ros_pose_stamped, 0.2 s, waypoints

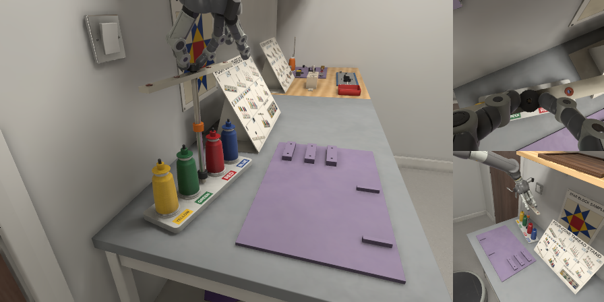R 792 -41 326, 46 -21 -86, -43 -90 -1, 22, tips 0 -22 177, 30 126 155, 0 23 179, -30 126 155. Base. Camera 511 503 404, 33 -83 -44, -94 -35 -4
pose: {position: {x: 0.7923, y: -0.0406, z: 0.3261}, orientation: {x: 0.941, y: -0.213, z: 0.258, w: 0.054}}
gripper: {position: 0.0217}
thumb: {thumb_x: 0.0000, thumb_y: -0.0221, thumb_z: 0.1774}
index: {index_x: 0.0303, index_y: 0.1260, index_z: 0.1554}
middle: {middle_x: 0.0000, middle_y: 0.0229, middle_z: 0.1794}
ring: {ring_x: -0.0303, ring_y: 0.1264, ring_z: 0.1552}
base: {forward: 0.0000, left: 0.0000, turn_left: 0.000}

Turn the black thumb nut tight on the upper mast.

pose: {position: {x: 0.7939, y: -0.0403, z: 0.3247}, orientation: {x: 0.891, y: -0.370, z: 0.244, w: 0.102}}
gripper: {position: 0.0070}
thumb: {thumb_x: 0.0000, thumb_y: -0.0174, thumb_z: 0.1761}
index: {index_x: 0.0303, index_y: 0.1254, index_z: 0.1561}
middle: {middle_x: 0.0000, middle_y: 0.0188, middle_z: 0.1785}
